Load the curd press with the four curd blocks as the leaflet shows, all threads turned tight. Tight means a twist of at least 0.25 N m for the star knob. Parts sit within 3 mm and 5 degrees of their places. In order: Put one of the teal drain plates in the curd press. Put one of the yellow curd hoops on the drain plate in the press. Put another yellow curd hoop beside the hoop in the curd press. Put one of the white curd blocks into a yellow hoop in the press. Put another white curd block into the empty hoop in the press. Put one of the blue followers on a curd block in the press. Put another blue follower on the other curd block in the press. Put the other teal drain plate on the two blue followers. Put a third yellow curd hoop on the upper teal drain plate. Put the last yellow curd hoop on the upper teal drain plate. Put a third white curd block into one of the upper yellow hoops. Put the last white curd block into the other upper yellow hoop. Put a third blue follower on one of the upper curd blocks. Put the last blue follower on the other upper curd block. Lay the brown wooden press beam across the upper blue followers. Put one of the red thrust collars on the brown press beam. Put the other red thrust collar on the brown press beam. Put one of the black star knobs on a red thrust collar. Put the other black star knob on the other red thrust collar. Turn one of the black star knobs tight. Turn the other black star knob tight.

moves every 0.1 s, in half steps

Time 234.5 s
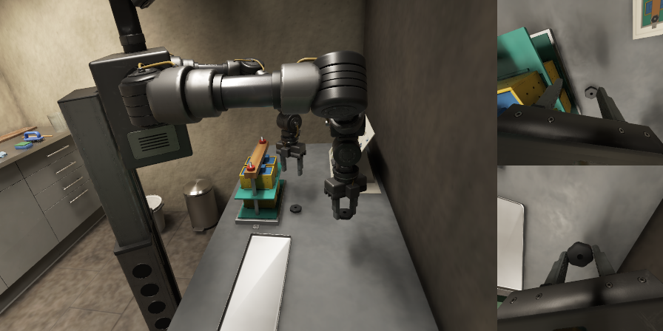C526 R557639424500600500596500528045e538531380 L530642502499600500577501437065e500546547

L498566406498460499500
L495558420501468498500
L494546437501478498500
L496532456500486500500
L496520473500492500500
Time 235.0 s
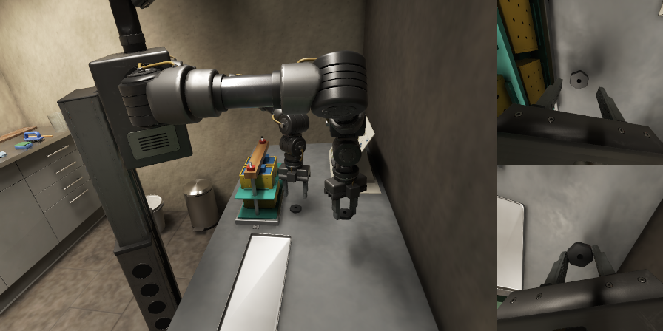C526 R557639424500600500596500528045e538531380 L529656482499600500591501459065e500559527

L499508489
L499502497
hold
hold
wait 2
L500506500500498500500
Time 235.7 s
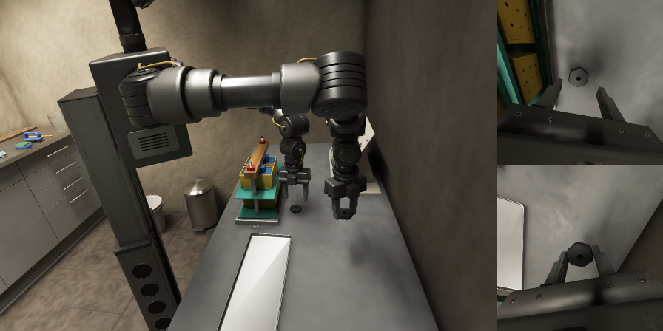C526 R557639424500600500596500528045e538531380 L529657481500600500592500460065e499560525

L499516502
L499534502
L500544500498498499500
L498548499
L500542500
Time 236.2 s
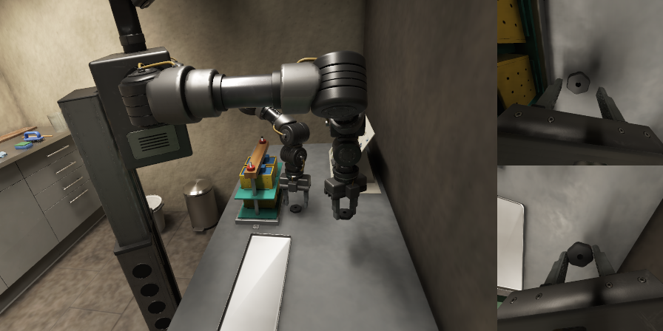C526 R557639424500600500596500528045e538531380 L529666481500600499592500462065e497565523

L500530500
L500516500501500498500
hold
hold
hold
L502500501500500500469
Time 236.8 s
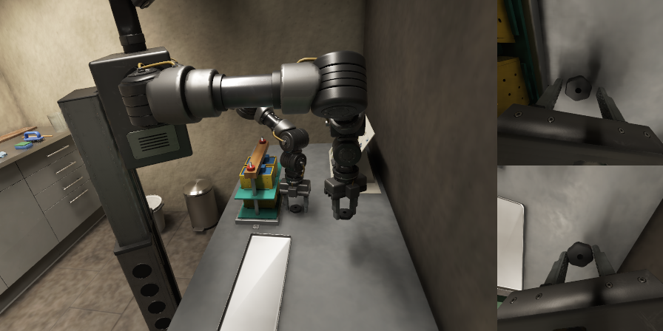C526 R557639424500600500596500528045e538531380 L528670481500600500592500462065e496568521

hold
hold
L498500499
hold
hold
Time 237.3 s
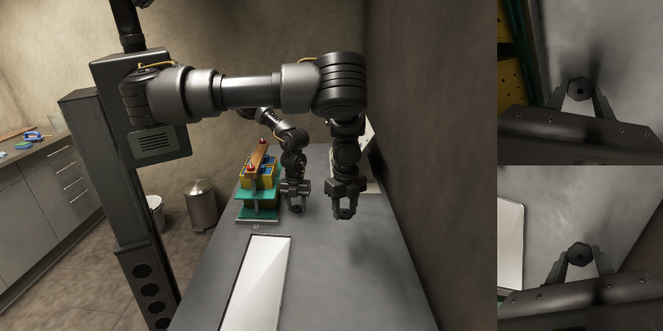C526 R557639424500600500596500528045e538531380 L529670481500600500592500462045e496568521

hold
L500494500
L499486502
L499468502500496500500
L498450506500488500500
R494496504500498500500 L497426514500474500500
